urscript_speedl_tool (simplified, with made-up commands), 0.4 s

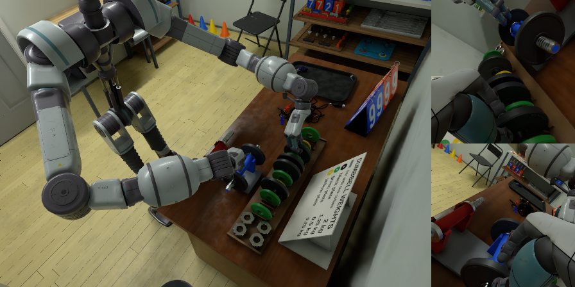R -9 940 658, 4 100 5, 48 -6 88, 27, tips 21 34 153, 30 82 155, 6 82 154. L 278 968 796, 28 94 -20, 58 0 81, 9, tips 21 -43 153, 29 -73 154, 5 -73 155. Base. Camera 1090, -7 75 65, 100 9 0

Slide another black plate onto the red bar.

right: speedl(in_tool([-0.045, 0.014, -0.120, 0.01, 0.00, 0.03]), a=5)
right: rq_move(183)
right: set_thumb([0.000, -0.008, 0.003])
right: set_index([0.000, 0.010, 0.000])
right: set_middle([0.000, 0.011, 0.002])
left: speedl(in_tool([-0.009, 0.002, -0.124, 0.00, 0.00, 0.00]), a=5)
left: rq_move(255)
left: set_thumb([0.000, 0.000, 0.000])
left: set_index([0.000, 0.000, 0.000])
left: set_middle([0.000, 0.001, -0.003])
set_base([0.000, 0.000, 0.000])
